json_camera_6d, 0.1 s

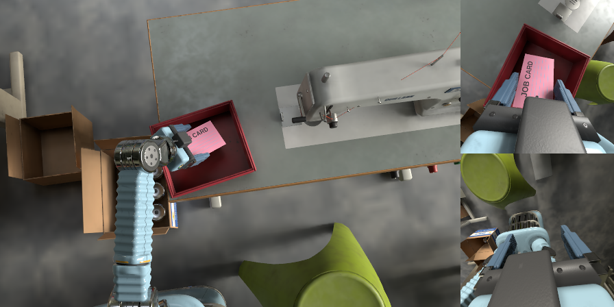R 208 773 887, 0 18 98, 14 97 -18, 94. L -92 -26 1108, 45 -14 88, 55 82 -15, 76. Camera 1962, 0 -18 -98
{"right": {"position": [0.208, 0.773, 0.887], "rotation": [0.990, -0.141, 0.025, 0.143, 0.973, -0.179], "gripper": 0.094}, "left": {"position": [-0.092, -0.026, 1.108], "rotation": [0.701, -0.556, -0.446, 0.555, 0.818, -0.149], "gripper": 0.076}}

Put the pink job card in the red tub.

{"right": {"position": [0.207, 0.773, 0.887], "rotation": [0.990, -0.141, 0.024, 0.143, 0.974, -0.178], "gripper": 0.094}, "left": {"position": [-0.091, -0.020, 1.140], "rotation": [0.701, -0.557, -0.446, 0.555, 0.818, -0.149], "gripper": 0.074}}
